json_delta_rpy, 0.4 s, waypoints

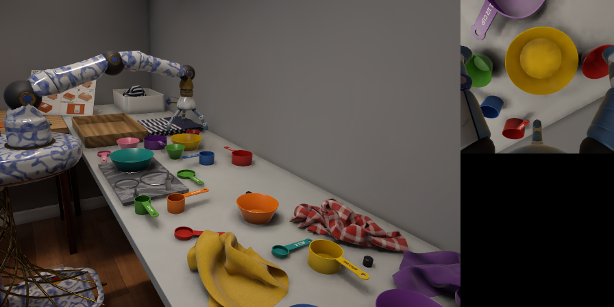R 695 53 104, -1 1 -100, 97 25 -1, 142, tips 0 -100 135, 87 50 134, -87 50 134. Base. Camera 72 -1339 503, 50 80 -33, 85 -52 4

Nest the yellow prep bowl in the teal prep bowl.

{"arm": {"position": {"x": 5.7, "y": 8.9, "z": -46.4}, "rotation": {"roll": -0.5, "pitch": -0.5, "yaw": -0.5}, "thumb": {"thumb_x": 0.0, "thumb_y": 9.0, "thumb_z": 6.6}, "index": {"index_x": -8.7, "index_y": -4.8, "index_z": 7.2}, "middle": {"middle_x": 9.2, "middle_y": -4.9, "middle_z": 7.3}}, "base": {"forward": 0.0, "left": 0.2, "turn_left": 0.0}}
